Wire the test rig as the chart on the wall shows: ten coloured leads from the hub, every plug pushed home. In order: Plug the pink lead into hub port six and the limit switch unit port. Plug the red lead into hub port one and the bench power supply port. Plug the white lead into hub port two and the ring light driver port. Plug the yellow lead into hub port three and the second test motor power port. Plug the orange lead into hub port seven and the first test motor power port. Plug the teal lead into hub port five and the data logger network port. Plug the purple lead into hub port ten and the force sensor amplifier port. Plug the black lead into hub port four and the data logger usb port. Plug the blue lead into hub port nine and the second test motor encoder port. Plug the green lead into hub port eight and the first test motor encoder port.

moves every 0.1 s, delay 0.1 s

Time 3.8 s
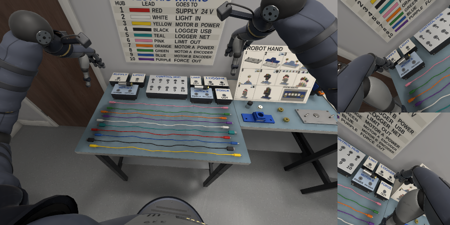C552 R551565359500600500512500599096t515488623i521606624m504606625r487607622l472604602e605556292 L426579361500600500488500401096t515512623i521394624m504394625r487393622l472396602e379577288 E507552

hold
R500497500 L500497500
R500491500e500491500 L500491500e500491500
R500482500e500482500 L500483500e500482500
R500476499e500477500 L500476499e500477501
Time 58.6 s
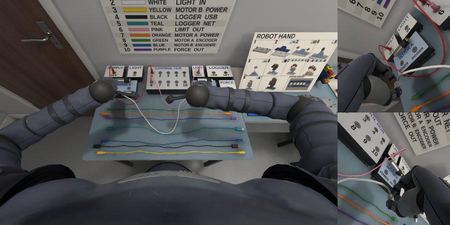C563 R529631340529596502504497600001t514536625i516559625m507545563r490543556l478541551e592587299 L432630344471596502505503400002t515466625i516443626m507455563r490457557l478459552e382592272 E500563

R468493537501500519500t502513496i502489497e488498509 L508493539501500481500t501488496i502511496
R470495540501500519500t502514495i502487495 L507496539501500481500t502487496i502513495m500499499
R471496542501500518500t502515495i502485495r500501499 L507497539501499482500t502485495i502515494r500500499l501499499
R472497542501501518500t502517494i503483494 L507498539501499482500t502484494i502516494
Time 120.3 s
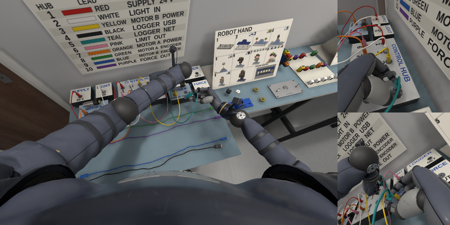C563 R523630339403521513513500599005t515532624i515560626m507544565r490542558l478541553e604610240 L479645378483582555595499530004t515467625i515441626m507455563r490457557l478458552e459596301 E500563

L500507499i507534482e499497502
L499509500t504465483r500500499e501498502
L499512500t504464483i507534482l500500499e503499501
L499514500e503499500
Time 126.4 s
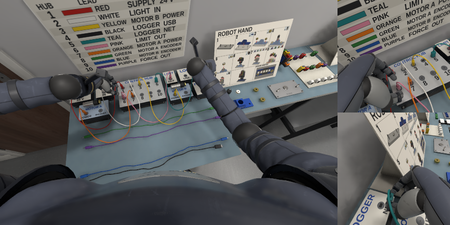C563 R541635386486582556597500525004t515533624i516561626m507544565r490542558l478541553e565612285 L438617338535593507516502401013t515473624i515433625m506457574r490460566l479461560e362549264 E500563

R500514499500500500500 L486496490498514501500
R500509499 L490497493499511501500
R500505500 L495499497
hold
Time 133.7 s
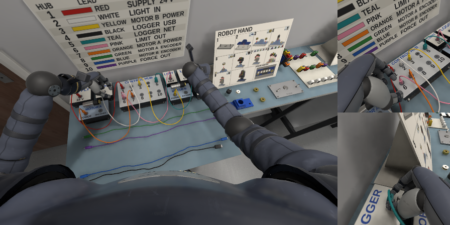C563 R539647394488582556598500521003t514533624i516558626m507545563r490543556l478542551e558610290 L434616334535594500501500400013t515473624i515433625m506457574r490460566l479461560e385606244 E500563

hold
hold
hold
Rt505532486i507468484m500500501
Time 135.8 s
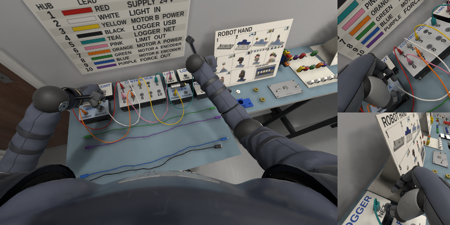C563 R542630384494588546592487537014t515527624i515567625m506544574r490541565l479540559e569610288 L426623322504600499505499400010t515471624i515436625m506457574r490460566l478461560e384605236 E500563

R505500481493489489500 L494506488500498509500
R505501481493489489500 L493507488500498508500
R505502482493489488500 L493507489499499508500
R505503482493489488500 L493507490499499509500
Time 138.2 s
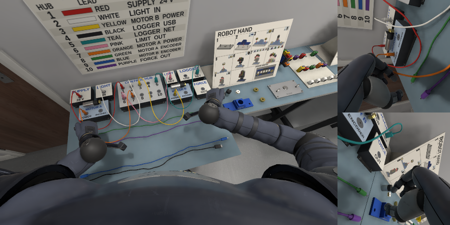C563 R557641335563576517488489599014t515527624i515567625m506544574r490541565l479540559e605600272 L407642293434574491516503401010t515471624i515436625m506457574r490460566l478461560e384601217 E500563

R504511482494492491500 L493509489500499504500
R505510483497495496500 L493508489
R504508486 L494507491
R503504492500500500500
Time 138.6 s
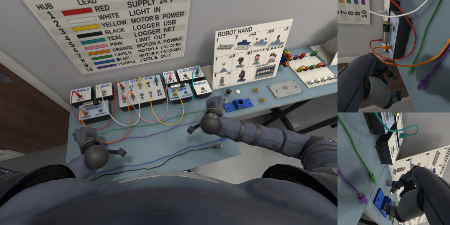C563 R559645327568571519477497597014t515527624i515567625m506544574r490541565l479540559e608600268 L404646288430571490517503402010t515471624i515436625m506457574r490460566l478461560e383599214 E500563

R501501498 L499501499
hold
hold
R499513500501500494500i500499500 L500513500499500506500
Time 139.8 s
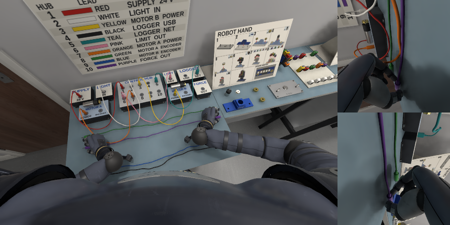C563 R559661326579557520477497597007t514531623i515563625m507543574r490540566l479539559e599607269 L404661287419557488517503401010t514471624i515436625m506457574r490460566l478461560e392607216 E500563

hold
Ri500501500
Rt502498501
Rt502503500i500496500 Lt502497500i500504500
Rt501505500 Lt501496500
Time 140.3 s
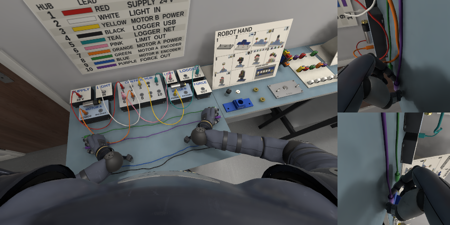C563 R559661326579557520477497597009t513530624i515564625m507544574r490540566l479539559e599607269 L404661287419557488517503401010t514471624i515436625m506457574r490460566l478461560e392607216 E500563

R501501500i501495500 Li500505500
Rt502505500i501493500 Lt501496500i500506500
Rt501504500 L500501500t501496500i501506500
Rt501504500i501492499 Lt501496500i501507499
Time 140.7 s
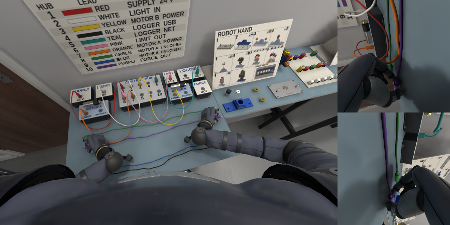C563 R559661326579557521477497597003t514534624i515560627m507544574r490540566l479539559e599607269 L404661287419557488517503401004t514467624i515440626m506457574r490460566l478461560e392607216 E500563

Rt501503499i501494498 Lt501498500i501507499
Rt502507497i502490496m500500498r500500498l500501499 Lt501496499i501508498m500500499r500500499l501500499
Rt502511496i502486495m500500497r500500497l501500497 Lt502491497i502513496m500500497r500500497l501500497
Rm500500497l501501497 Lt502487496i503516494
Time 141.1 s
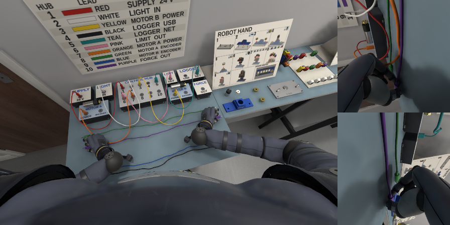C563 R559661326579557521477497597001t514535624i516559626m507544573r490540565l479539558e599607269 L404661287419557488517503401001t514466624i516442626m506457573r490460565l479461559e392607216 E500563

R501500499t502513496i503484494m500500497r500500497 L500501499t502486496i503517494m500500497r500500497l501500497
R500495499t502515495i503482493m500500497r500500497l501500498 L500495499t502483494i503520492m500500497r500500497l501500497
R500488499t502516494i503482493m500500497r500500497l500500498 L501488499m500500497
R499481499t502512497i502488496m500500497r500500497l500500498 L502481498t502485495i503517494m500500497r500500497l500500498
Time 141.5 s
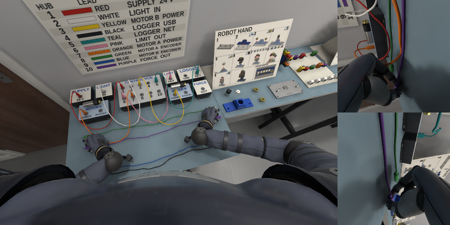C563 R559659326579557520477497597000t514535624i516558626m507544569r490540561l479539555e600607269 L404659287419557488517503401000t514465624i516443626m506456569r490460561l480461555e391607216 E500563

R499478495t501507498i501492498m500500497r500500497l500500498 L503478495t501490497i502512496m500500497r500500497l500500498
R501478486m500500497l500501498 L505478487t501492498i502510497m500500497l500500498
R505481476m500500497r500501498e511494494 L508481477m500500497r499499498l500499498e506494476
R508487465t502509497i502490496m500500497l500501499e514495486 L510487464t502490497i502512496m500500497e515492459
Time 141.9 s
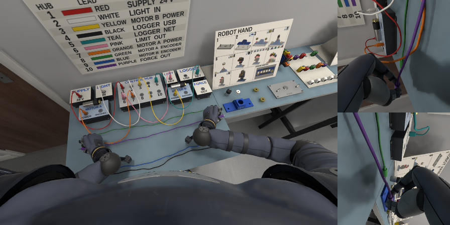C563 R559650320579558520477497597001t514535624i516558626m507544566r491540558l479540553e603604267 L406650281419558488517503401001t514466624i516443626m506456566r490460559l479460553e391604210 E500563

R511493456t502511497i502489496m500501498l500501499e514501470 L512493455m500499498r499499498e513487458
R512495450t502513496i502488495m500501498r499501499l500501499e513504455 L511494456t502488496i502513495m500499498l500499499
R512491452t501515495i502486495l500501499e512502450 L508491467t501486496i502515495r500499499
R507483467t502516494i503485494e507501459 L500483495t502485495i503516494l500499499e507494486
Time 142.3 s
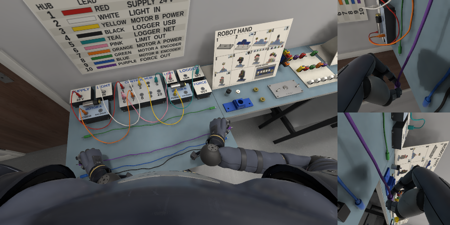C563 R564646301579558520477497597001t515535624i516557626m507545563r490541557l478542552e609605251 L410646265419558488516503401002t515466624i516444626m506455563r490459557l478459552e393598197 E500563

R501476484t502518494i503483494r500501499e501502472 L493475525500499500500t501486496i502514495r500498499e509507499
R496478498499500503500e497504483 L495475543501499496500t501488497i502512496e507518517
R492484505498500507500t502514495i502485494r500501499e495506488 L502480550502500492500t501490497i501511496e507526529
R490487512497500511500t502512496i502486495r500501499e495506494 L511484549502500488500i501510497e513530534
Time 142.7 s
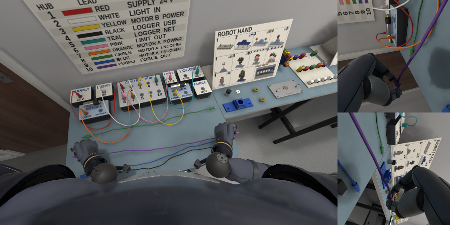C563 R563638297576562520477497597001t515536624i516558626m507545563r490542556l478542551e609606242 L410637279423562488518503402002t514466625i516444626m506455563r490457556l478458551e397604202 E500563

R489487517496500514500t501507498i501492497e497502503 L519487546503500485500e520531536
R490489523496499516500r500501500 L526490541504500483500t501488497i502512496e525529535
R492491527496499517500 L530492537504500482500t501490497i502512496e528526533
R493492527496500518500t501509497i501491497 L532494533504500482500t501491497i502511496e529522531
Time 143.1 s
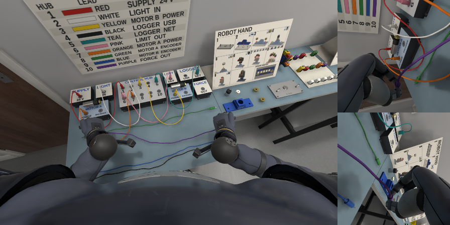C563 R558633306560579516477498597002t515535624i516558626m507545563r490543556l478542551e609606245 L420633298440579491519503402002t514466625i516444626m506455563r490457556l478458551e407617217 E500563

R492493525496500519500t501511497i501489497 L533495529504500482500e529518528
R492494524496499518500t501509497i501491497 L535495524504499482500e529515523
R493494524495499518500 L536495519504499481500i502509497e529512519
R494495524495499518500t502511497i502489496 L537495516504500481500e526509515
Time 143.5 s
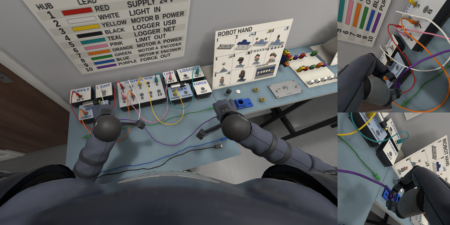C563 R554631317536593510477499597002t514535624i516558626m507545563r490543556l478542551e611603250 L436631309464593495521503402002t514467624i516444626m506455563r490457556l478458551e420624228 E500563

R494495525496500518500t502513496i502488496 L538495513504500482500e521507514
R493495526496500519500t502514495i502486495 L539496510504500482500e519504511
R494495526496499519500t502512496i502488496 L540496508504499482500e508502512
R494496526496499518500t502514495i503486495 L540496508503499482500e498500516
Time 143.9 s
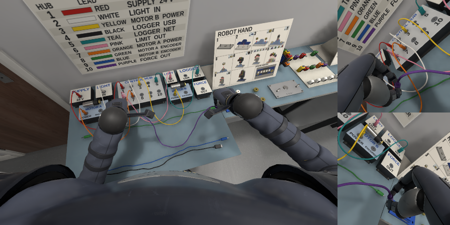C563 R550630329507600502477499597001t515535624i516558626m507545563r490543556l478542551e613601254 L457629314493600502523503403002t514467624i517444626m506455563r490457556l478458551e427626234 E500563

R494496527495500518500t502515495i503484494 L539497510503500482500t502489497i501511496e495500517
R494496527495500518500t502517494i503482493 L536497517504500481500t503488497i501512496e495500520
R494497527496499518500 L534496524504500481500t503486496i502514495e494499524
R494497527496499518500t502514495i502485494 L532497529503500482500t503484495i502515494e499499524
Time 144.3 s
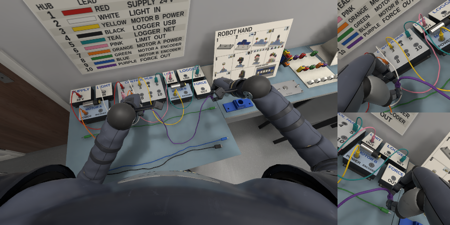C563 R546628339484599496476500597001t514536624i517558626m507545563r490543556l478542551e611600258 L471628321516598506523502403002t514466624i517444626m506455563r490457556l478458551e425626243 E500563

R494497527496500518500t502513496i501487495 L530497533503499482500t503483495i503518493e500498524
R495497526496500518500t502511497i500489496 L529497534504499482500t503481494i502519492e501498522
R495497524496500517500t502509497i500490497 L527497533504500483500e499497520
R495497521497500514500t502508498i501492498 L524498528503500485500e497496518
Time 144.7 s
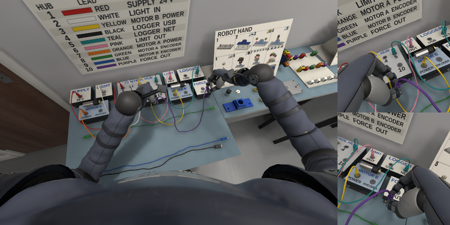C563 R543627350459590489476500597001t514535624i516558626m507545563r490543556l478542551e608602264 L485627335541591511524500403001t514466624i516444626m506455563r490457556l478458551e426625253 E500563

R495498517498500512500 L519498524503499487500e500497514
R496499514498500510500m500500501 L515499519503499490500e499498511
R498499511498500508500 L513499515502500492500e495497511
R499499507 L507499509501500495500t504484495i503516494e495497508
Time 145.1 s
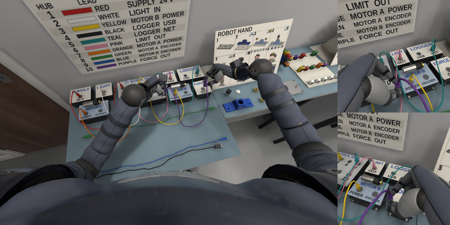C563 R541626356445582486475500597002t514535624i516558626m507545563r490543556l478542551e604604268 L493626344554583514525500403001t514466624i516444626m506455563r490457556l478458551e425623259 E500563

Lt503489497i502511496
Lt503491497i501509497
L500499499i501509497
hold
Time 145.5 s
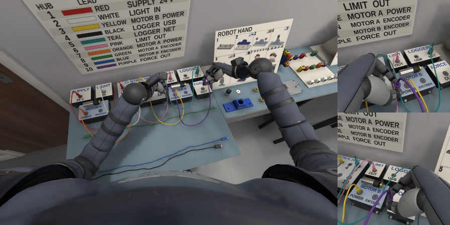C563 R541626357445582486475500597002t514535624i516558626m507545563r490543556l478542551e604604268 L494626345556582514525499403002t515467624i516444626m506455563r490457556l478458551e425623260 E500563

hold
hold
R502499503500507500500 L496500505
R504499506500514500500 L492500510501499500500
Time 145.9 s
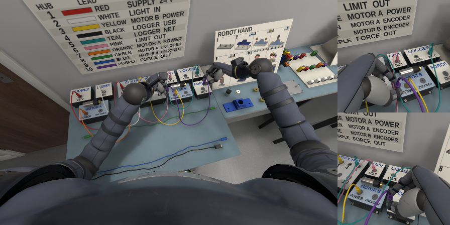C563 R541625358444582488479500598002t514535624i516558626m507545563r490543556l478542551e604604267 L493626346556582514525500403002t515467624i516444626m506455563r490457556l478458551e424623260 E500563

R505500508500517500500 L490500513500498500500
R505501509500518500500 L490500513500498500500
R504503508500518500500 L491500513500498500500
R504504507500517500500 L491501513
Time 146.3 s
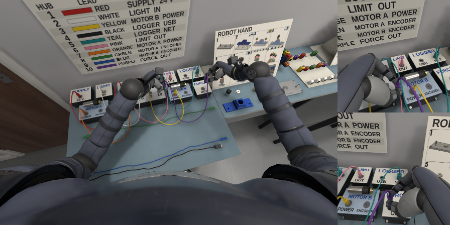C563 R543626362443582503505500600002t514535624i516558626m507545563r490543556l478542551e601607264 L489626351555582516528500404002t515467624i516444626m506455563r490457556l478458551e423622263 E500563

R504506506500517500500 L491502513500498500500
R503507506500517500500 L490503513
R502509504500517500500t502509497i501491497 L491504512500498500500
R501509503500518500500 L491505512
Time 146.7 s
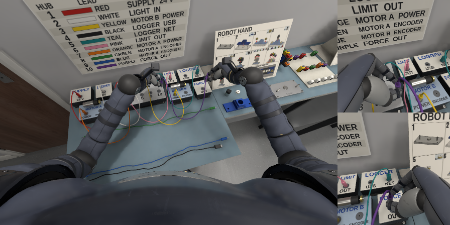C563 R545629365446582519533500594002t514535624i516558626m507545563r490543556l478542551e595612262 L485627357555582517530500405002t515467624i516444626m506455563r490457556l478458551e422621265 E500563

R500510502500518500500 L493507511501498500500
R500511501500517499500t502511497i502490497 L493510510t501490498m500500501
R500512500500515499500t502513496i502488496m500500499 L494514507500498500500
R500513500500513500500t502515495i502486495 L495517506
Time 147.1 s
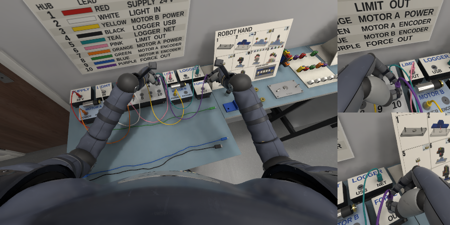C563 R545634366452582531555500584001t515535624i516558626m507545563r490543556l478542551e585619258 L482632362554582519532500405002t514467625i516444626m506455564r490457556l478458551e422621265 E500563

R500515500t502509497i501491497 L497519504500499500500
R500515500t502508498i501492498 L499520502500499500500
R500514500m500500501 L500519501
R500511499i501492497 L500516500e498501497
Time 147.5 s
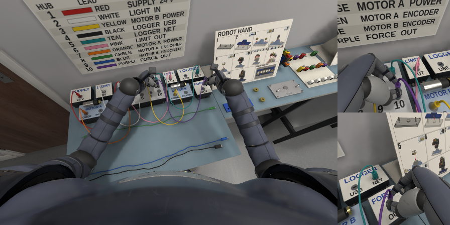C563 R545640366453582533558500582002t515535624i516558626m507545563r490543556l478542551e581621256 L481640363554582519533500406002t514467625i516444626m506455564r490457556l478458551e423622263 E500563

R500506499500501499500 L500509500
hold
R499500500500500500500
hold
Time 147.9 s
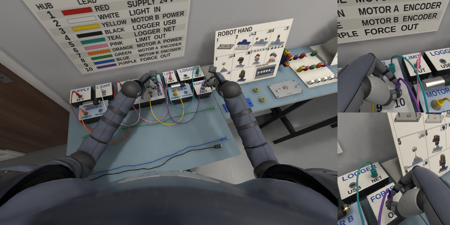C563 R545641366454582533558500581002t515535624i516558626m507545564r490543556l478542551e581621256 L482642363554582519533500406002t514467625i516444626m506455564r490457556l478458551e422622263 E500563

hold
R501502500 L500502499
R502504500 L500504499
R502505500 L500504499
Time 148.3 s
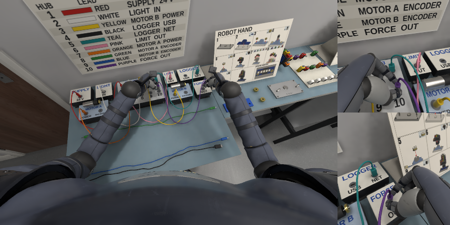C563 R545642366453582533558500581002t515535624i516558626m507545564r490543556l478542551e581621255 L482643362554582519533500406002t514467625i516444626m506455564r490457556l478458551e422622262 E500563

R501504500 L501503500
R500503500 L501503500
R500503500 L500504500
R500504500t500509498 L499504500
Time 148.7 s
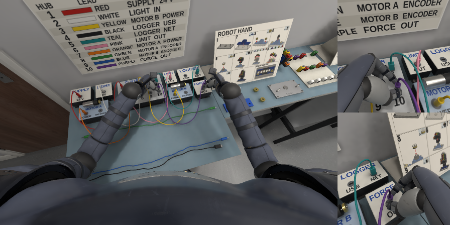C563 R546644366453582533558500581002t515535624i516558626m507545564r490543556l478542551e581621255 L482644362554582519533500406002t514467625i516444626m506455564r490457556l478458551e422622262 E500563

R500504500 L500503500
L500502500
hold
hold
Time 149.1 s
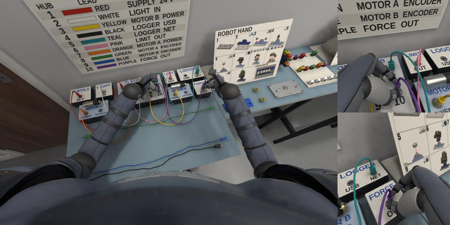C563 R546645366453582533558500581001t515535625i516558626m507545564r490543556l478542551e581621255 L482645363554582519533500406002t514467625i516444626m506455564r490457556l478458551e422622262 E500563

R499503500t500511496i502489497r500500501 L499503500t501488496i502512496r500500501
R499505499t501517493i503483494l500499501 L499506500t502484495i503516494
R499507499t501523490i504476490 L499508500t502482494i503518493m500500499r499500500
R499509500t502525489i505473488r500500499 L500508500t502479493i503521491r500500499
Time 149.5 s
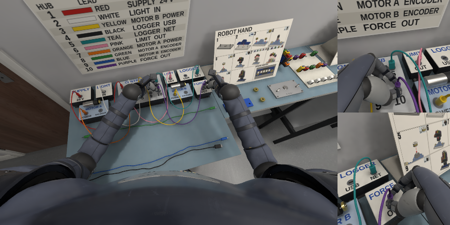C563 R546646366453582534558500581000t515537624i517558626m507545564r490543557l478541552e580622255 L481646363554582519533500406001t515466625i516444626m506455564r490457557l478458551e422622262 E500563

R499509501t503527487i505470485m500500499l500501499 L500509501t503476491i504524489
R500511500t503528486i504469484 L500511501t503473489i504527487
R500512500t503528487 L501511501t503471488i501529485
R500513500 L501512500t504468486i504532483
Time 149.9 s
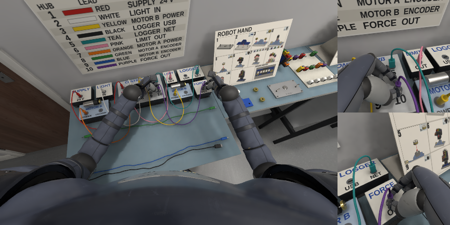C563 R546648367453581534558499581000t515537623i516558626m507545563r490543556l478542551e580622255 L482648363555581520533501406000t514465625i517445626m506455563r490457556l478458551e423622262 E500563

hold
hold
hold
R499505501 L500505501
R499501501 L500501501
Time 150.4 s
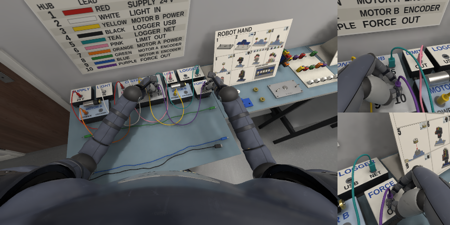C563 R546648367453581535558499581000t515537623i517558626m507545563r490543556l478542551e580622255 L482648363555581520533501406000t515465624i517444626m506455563r490457556l478458551e423623262 E500563

R499499501 L500499501
R500497500 L500498500
R500497500 L500498500
Rt504522491i504477489 L500498500t504474490i504526488m500500499r500499499
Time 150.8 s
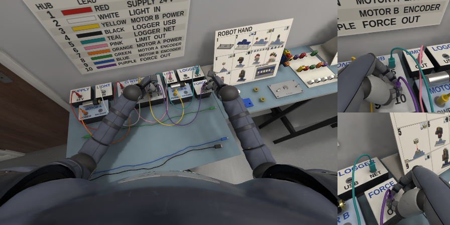C563 R545647366454582533558500581000t514537623i516558626m507545563r490543556l478542551e580622254 L481648362554582519533500406000t514465625i517445626m506455563r490457556l478458551e423622261 E500563

Rt504523491i504475489 Lt503483494i503518493l500499499
Rt505526489i505473487 L500498500t503482494i503519493
Rt504521491i504478490 Lt503481494i501520492
Rt501508498i501492498 Lt503487496i496514494m500500503r500501502l501501502
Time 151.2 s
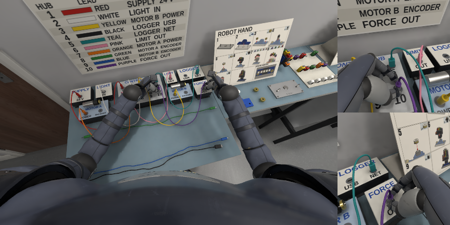C563 R545647366454582533558500581000t513536624i516557626m507545563r490543556l478542551e580622254 L481648362554582519533500406000t512465624i524446627m506455562r490456555l478458550e423622261 E500563

Rt500499500i499501500 Lt504499499i491499498m500501506r500502505l501501503
Rt500498500i499502500 Lt505508500i490487499m500503509r500504507l501502505
R500499500t500497499i499503499 Lt506509500i496488499m500501508r500502508l501502508
Rt501497499i500504499 Lt504508500i497488499m500500506r500501505
